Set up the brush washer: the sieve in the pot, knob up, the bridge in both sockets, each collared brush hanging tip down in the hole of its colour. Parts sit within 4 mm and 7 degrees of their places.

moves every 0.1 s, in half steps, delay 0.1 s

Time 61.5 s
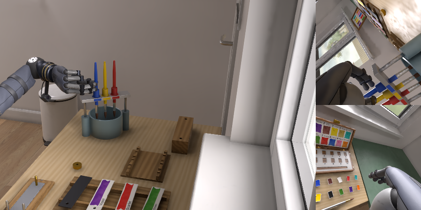C525 R399599368500600500558500419096t515488623i521606624m504606625r487607622l472604602e327542332 L454620536600500507493500600018t514470624i524438626m506437625r490459558l478460553e368638493

L458494500499500501500r500500503
L462484513494502511500r500500502l500500502
L470476524489502523500r500500502
L479470535484504527500r500500502l500500502
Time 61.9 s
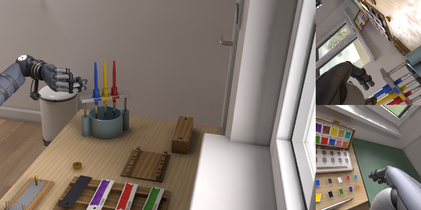C525 R399599368500600500558500419096t515488623i521606624m504606625r487607622l472604602e327542332 L445618537600503507493502600018t515470624i524437626m506437625r490459563l478461557e363637493

L487468544481504530500r500500502
L494470548481504532500l501500502
L500476551484504532500r500501501
L504484552484504532500
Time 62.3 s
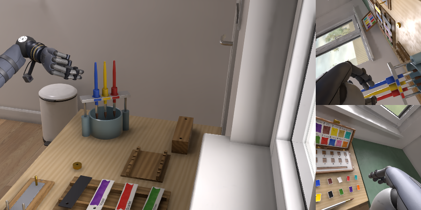C525 R399599368500600500558500419096t515488623i521606624m504606625r487607622l472604602e327542332 L442613546597526502494513599018t515470624i524437626m506437625r490459565l478461559e360630508

L510492552481504532500
L514504551481502532500
L518516547483502531500e518448558
L521528538483504531500e515446552
